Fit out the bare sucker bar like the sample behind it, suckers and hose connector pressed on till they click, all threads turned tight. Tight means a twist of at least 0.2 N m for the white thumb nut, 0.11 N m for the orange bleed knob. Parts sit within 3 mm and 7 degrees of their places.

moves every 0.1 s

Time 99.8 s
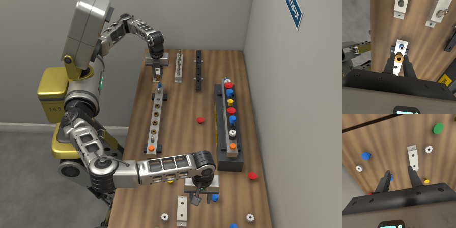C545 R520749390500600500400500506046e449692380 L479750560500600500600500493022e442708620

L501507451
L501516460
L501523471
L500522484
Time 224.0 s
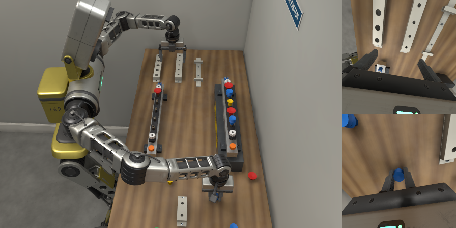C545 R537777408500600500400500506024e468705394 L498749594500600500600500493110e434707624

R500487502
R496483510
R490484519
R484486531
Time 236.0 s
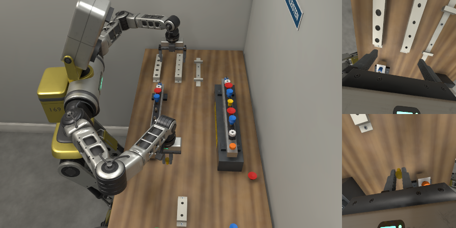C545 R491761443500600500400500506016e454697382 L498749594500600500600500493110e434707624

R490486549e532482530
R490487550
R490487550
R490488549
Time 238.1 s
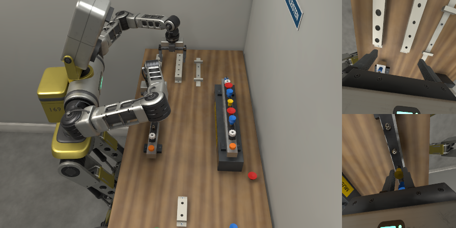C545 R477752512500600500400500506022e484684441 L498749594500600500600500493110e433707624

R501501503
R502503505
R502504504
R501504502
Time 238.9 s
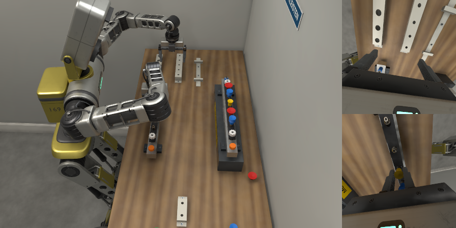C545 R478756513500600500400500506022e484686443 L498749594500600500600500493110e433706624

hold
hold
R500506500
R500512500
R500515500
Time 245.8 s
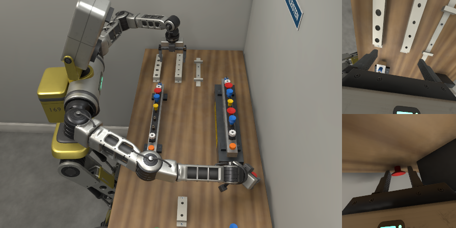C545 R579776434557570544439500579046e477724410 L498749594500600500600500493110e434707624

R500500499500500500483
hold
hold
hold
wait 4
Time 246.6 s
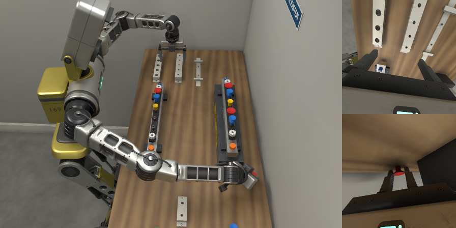C545 R579776434557569544439500579030e477724410 L498749594500600500600500493110e434707624

R500493500
R500484500
R500474500
R499469501500499500497
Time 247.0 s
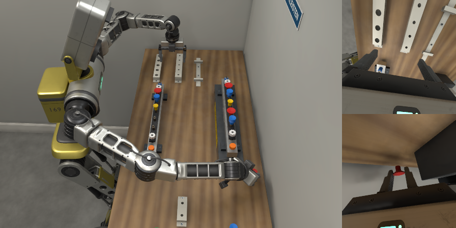C545 R579769434557570544439500579030e476721407 L498749594500600500600500493110e434707624

R494464500500497500496
R485462500500495500500
R473466498500494500503e480480468
R478480499500495500500
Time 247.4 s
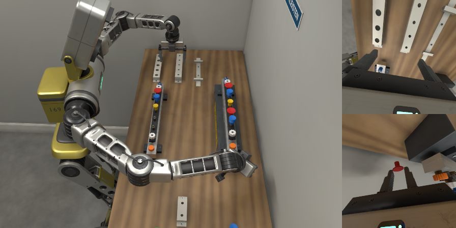C545 R571754433554569547434500575029e471713398 L498749594500600500600500493110e434707624

hold
hold
hold
hold
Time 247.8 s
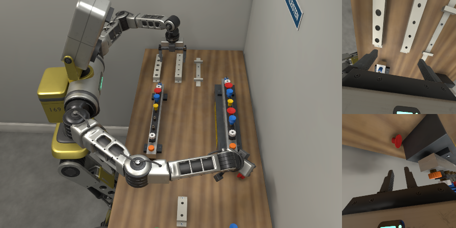C545 R570754433553570548433500574029e470712396 L498749594500600500600500493110e434707624

hold
R500486500
R499471501
R494465504500497500500
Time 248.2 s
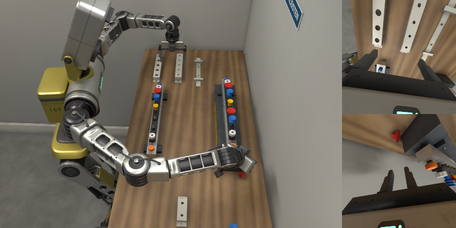C545 R570746434553569549432500574029e470709395 L498749594500600500600500493110e434707624

R487470510500494500500
R476477519500493500500
R465483528500491500500
R458490533500490500500
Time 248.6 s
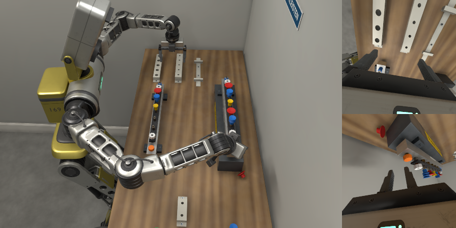C545 R558737443547570554424500565029e465705391 L498749594500600500600500493110e434707624

R456496535500490500500
R455501536500490500500
R454503536500489501500
R455503536501489501500
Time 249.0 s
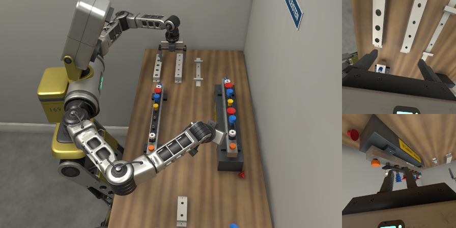C545 R539737459538570561415500553029e459705385 L498749594500600500600500493110e434707624

R455503535501489500500e493497495
R455503535500489500500
R455503535500490500500
R455503535500490501500
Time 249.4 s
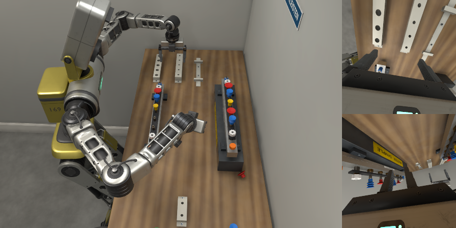C545 R520738474529570566408501540029e456704383 L498749594500600500600500493110e434707624

R455503535500489501500
R455502536500489500500
R454503535500490500500
R454503535500490500500e511496509
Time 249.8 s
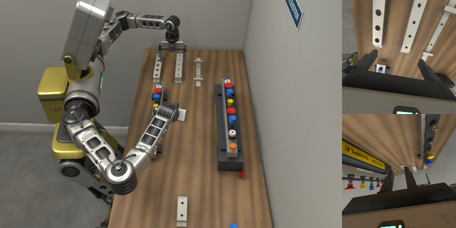C545 R500739489519570569403501525029e459704385 L498749594500600500600500493110e434707624

R455502535501490501500e514496512
R456503535501489501500e517497515
R457505533500490500500e519497518
R465508526500492500500e517500519
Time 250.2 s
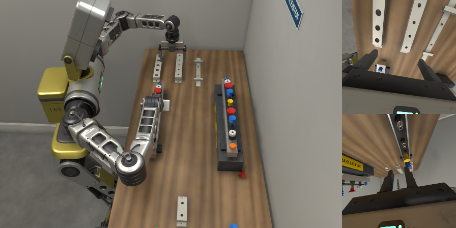C545 R482741503508570571401500511029e466702391 L498749594500600500600500493110e434707624

R475510519500493500500e513502513
R487508510
hold
hold
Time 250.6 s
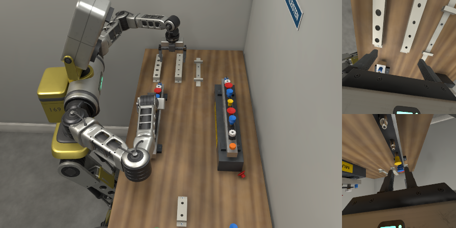C545 R477744507505570572400500506029e470703396 L498749594500600500600500493110e434707624

hold
hold
R500500500
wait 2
R508496481501504500490
R516492463502508499500
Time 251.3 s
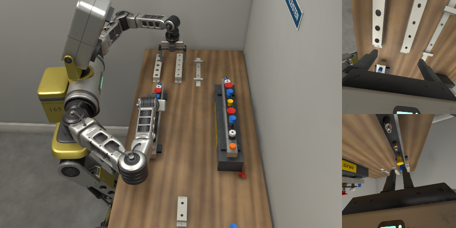C545 R479742502508569572401500510019e467703393 L498749594500600500600500493110e433707624

R520491454502511499500
R521494455501511499500
R523497456501510499500
R525499456502510499500
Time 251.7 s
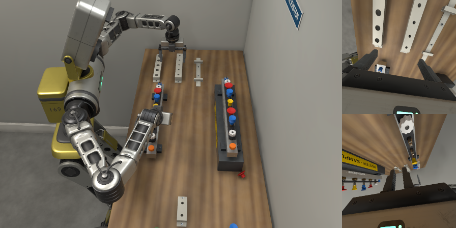C545 R489740482520567572403502526019e449705379 L498749594500600500600500493110e433707624

R526501457502510500500
R527502458502511500500
R529504459501511499500
R530505459501510499500
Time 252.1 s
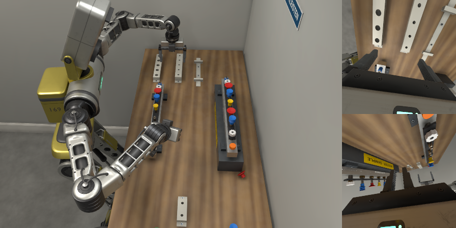C545 R500741464532565569409502540019e436707373 L498749594500600500600500493110e433707624

R530507460501510499500
R531508461502511499500
R533510463502511499500
R534511464501511499500
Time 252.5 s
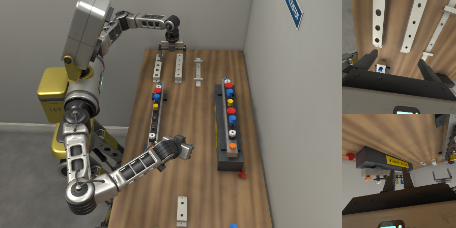C545 R514745448543562565416501554019e431707371 L498749594500600500600500493110e433707624

R535512466501510499500
R537513467502510499500
R539515470502511499500e513501503
R540516473501511499500e517501505
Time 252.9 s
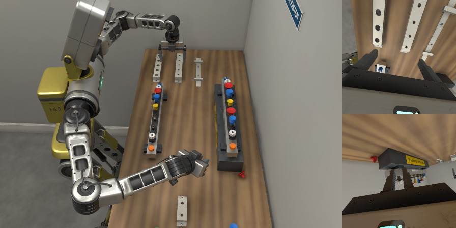C545 R530751434553560560425501566019e434709372 L498749594500600500600500493110e433706624

R541516477501511499500e520503507
R543518481501510499500e525506510
R544520487501508499500
R543520494501505499500
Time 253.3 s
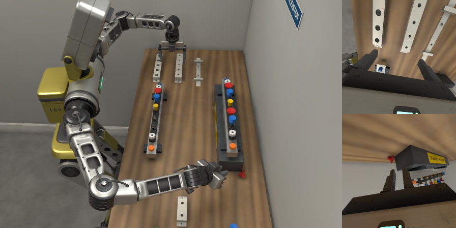C545 R548759427561558553434500575019e445711376 L498749594500600500600500493110e433707624

R539518501
R533515506500501500500
R526512509
R520509510
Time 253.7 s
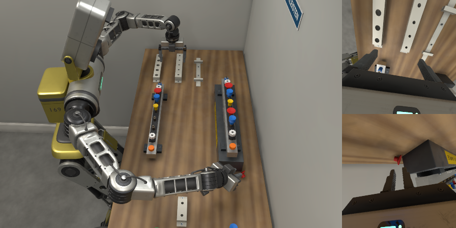C545 R561765429562558553435500576019e458716385 L498749594500600500600500493110e434707624

R511506506
hold
R500499500
hold
hold
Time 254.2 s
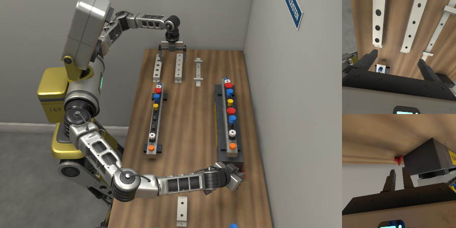C545 R563766430562558553435500576019e460717387 L498749594500600500600500493110e434707624

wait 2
R504505504
R508511507
R509513509
R508511507
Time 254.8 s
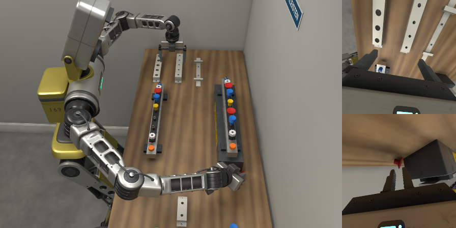C545 R566769433562558553435500576019e463720390 L498749594500600500600500493110e434707624

R506508505
R505507504
R503504502
hold
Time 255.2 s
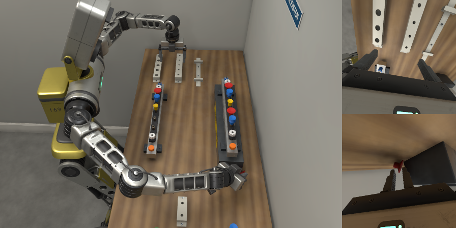C545 R568772435562558553435500576019e465722393 L498749594500600500600500493110e434707624

hold
R500500500500500500497
R500500500
R500500500500500500497
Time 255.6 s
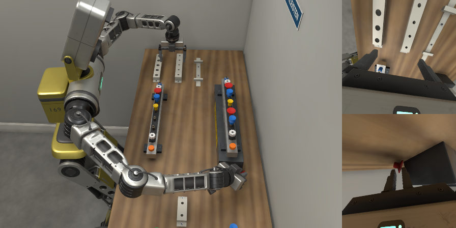C545 R568772434562558553435500576016e465722393 L498749594500600500600500493110e434707624

hold
R500500499500500500497
hold
R500500500500501500497
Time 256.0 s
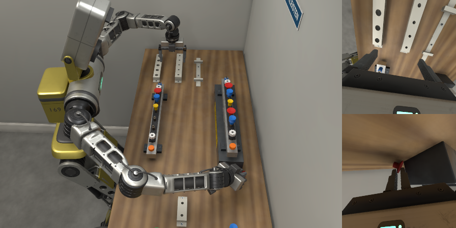C545 R568772434562558553435500576010e465722393 L498749594500600500600500493110e434707624

hold
R500500500500500500500
hold
hold
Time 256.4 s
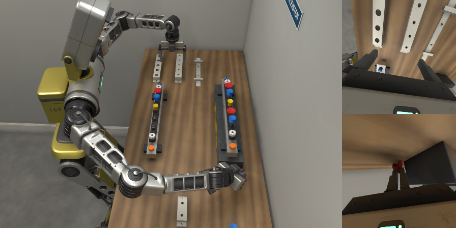C545 R568772434562558552436500577007e465721392 L498749594500600500600500493110e434707624

R500501501500500500496
hold
R500501501
R500501501500499500509
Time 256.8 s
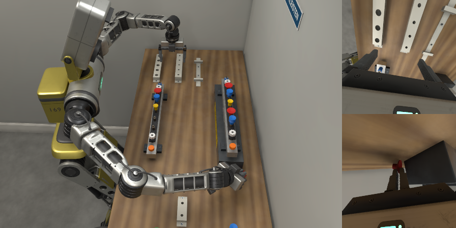C545 R568772434563558552436500577006e465721392 L498749594500600500600500493110e434707624

hold
hold
hold
R499499499
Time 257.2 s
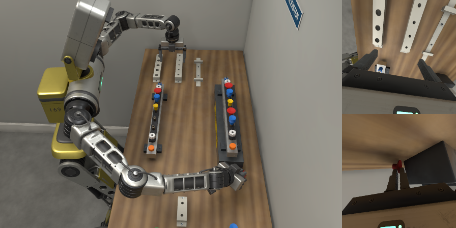C545 R568772434562558553435500576007e465722392 L498749594500600500600500493110e434707624

R497497496
R491493491500496500500
R486491488500491500500
R481492487500487500500
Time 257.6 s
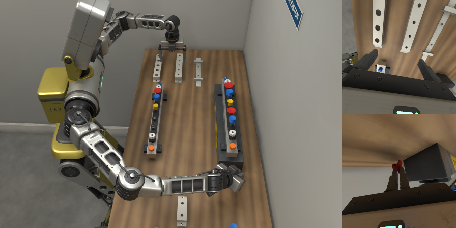C545 R564769431559558556431500572007e462721390 L498749594500600500600500493110e434707624

R478493490500484500500
R476495493500482500500
R475495496500482500500
R474497498500482500500
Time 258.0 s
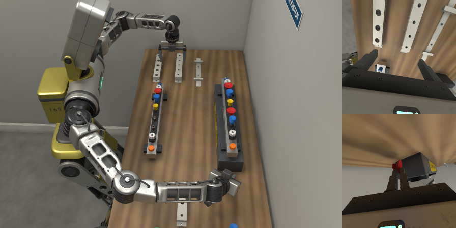C545 R554767428543558569415500553007e460722387 L498749594500600500600500493110e434707624

R473498499500482500500
R473499501500482501500
R473501502500483501500
R473502503500483500500
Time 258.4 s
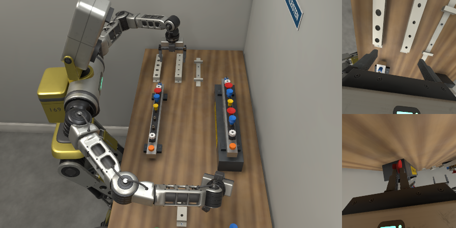C545 R543766428524558578404500529007e459722387 L498749594500600500600500493110e434707624

R473504504500482500500
R473506504500482500500
R474508504500483500500e504499502
R478508503500485500500
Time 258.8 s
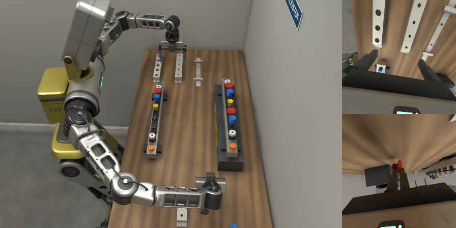C545 R531769430503558581400501504007e459722387 L498749594500600500600500493110e434707624

R483507502500488501500
R489507501500493501500
R494504501
R497502500
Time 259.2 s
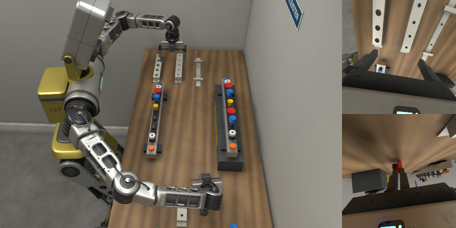C545 R526771431493558581400500492007e459723388 L498749594500600500600500493110e434707624

hold
hold
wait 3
R501500500
hold
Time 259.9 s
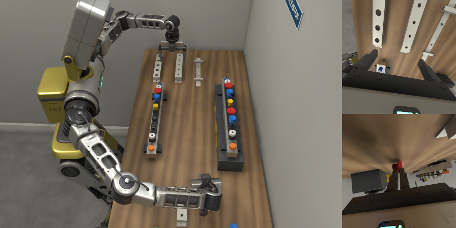C545 R526772430494558581400500492007e459723387 L498749594500600500600500493110e433707624

hold
hold
R500500500500500500523
hold
hold
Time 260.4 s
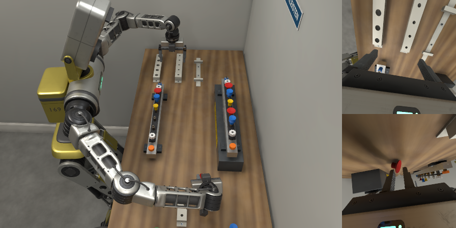C545 R526772430494558581400500492030e459723388 L498749594500600500600500493110e433707624

hold
hold
hold
R500494500500500500510
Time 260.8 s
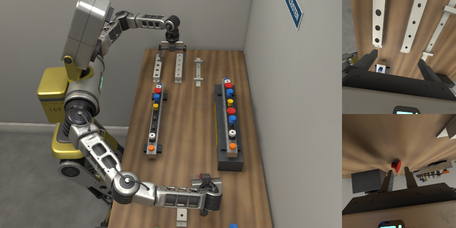C545 R526771430494558581400500492040e459723388 L498749594500600500600500493110e433707624

R500487500500500500524
R500480500
R500477501
R500484500
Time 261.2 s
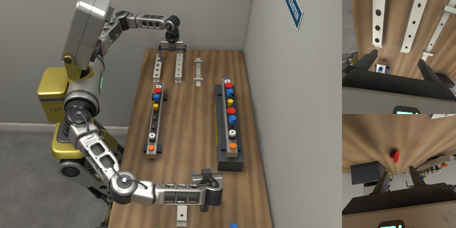C545 R526763431494558581400500492054e458720386 L498749594500600500600500493110e434707624

hold
hold
hold
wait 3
R500500501500503500500
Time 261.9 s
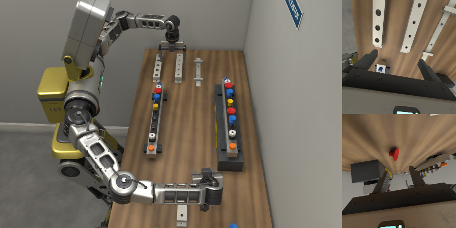C545 R526763430494558581400500493054e458719386 L498749594500600500600500493110e434707624

R501500502500507500500
R501501502499512500500
R501501502499516500500
R501501502499519500500
